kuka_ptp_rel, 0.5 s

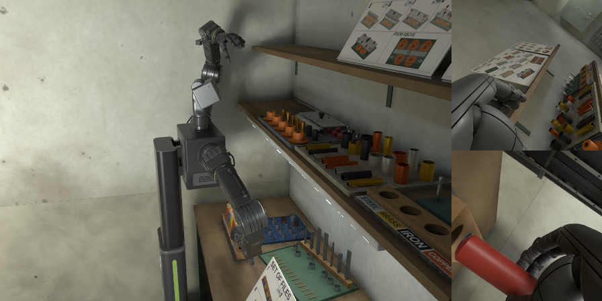R joints 27 74 -102 115 1 42 -67, 196 -137 932, 59 79 -18, -80 60 2, 24, tips 13 20 104, 21 57 105, 6 57 105, -9 36 47, -18 35 43. L joints 157 21 -63 81 124 -65 25, 180 -84 1701, 30 -53 -80, -18 79 -59, 81, tips 13 10 103, 18 -89 104, 3 -90 105, -11 -90 102, -24 -88 86. Torso joints 850. Base. Camera -227 -1563 1816, 23 92 -32, 97 -25 -2

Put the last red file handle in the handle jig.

R: PTP_REL {A1 -0.24, A2 -0.77, A3 0.13, A4 -0.90, A5 -0.61, A6 0.83, A7 -0.83}
R: GRIP(9.1)
